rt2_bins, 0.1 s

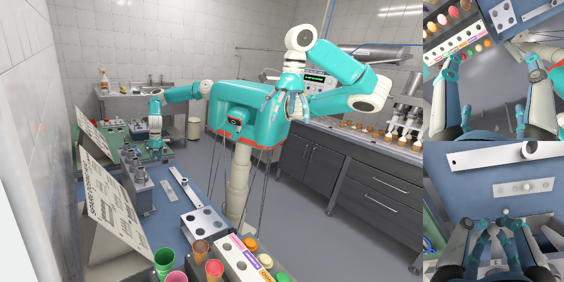R 393 -324 158, 1 1 -100, 96 29 1, 16, tips 0 -15 122, 14 0 123, 0 14 122, -14 0 123. L 390 322 572, 0 0 -100, 0 -100 0, 126, tips 0 73 123, 73 0 123, 0 -73 123, -73 0 123. Base. Camera 1037 540 736, -73 -56 -39, -63 77 8

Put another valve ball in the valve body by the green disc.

0 135 117 141 128 128 128 253 128 128 128 128 128 128 128 128 128 128 128 128 128 128 128 128 128 128 0 128 128 128 128 128 128 128 128 128 128 128 128 128 128 128
